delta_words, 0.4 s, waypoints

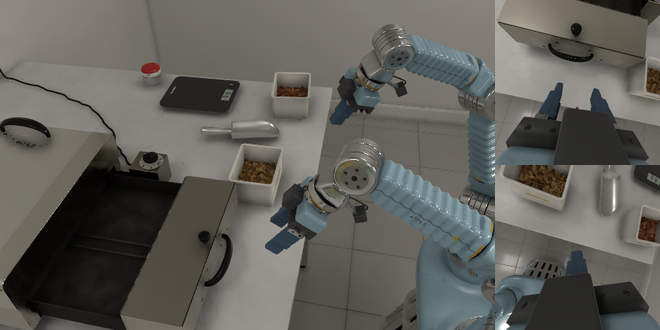R 183 672 907, -42 90 15, -21 -25 95, 0. L 23 682 569, -58 81 9, 18 2 98, 55. Camera 1668, -3 67 75, 100 5 0

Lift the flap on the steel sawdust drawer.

R left 53 up 26 near 48 tipaway 9 ccw 19 tipleft 15 open 1 L left 91 up 23 near 5 tipaway 5 ccw 2 tipleft 24
